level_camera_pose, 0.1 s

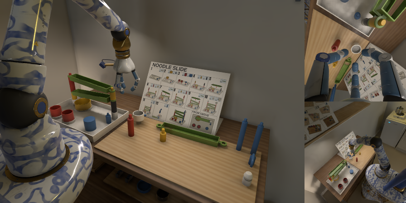R -118 347 833, 2 99 11, 50 -10 86, 38, tips 0 -28 146, 23 13 146, -24 14 146. Base. Camera 554, 0 44 90, 100 0 0
R470587458502599511550490586038t500500500i500500500m500500500 B500500500

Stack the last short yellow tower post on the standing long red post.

R482588450504599512550488586032t500503500i496497499m504497499
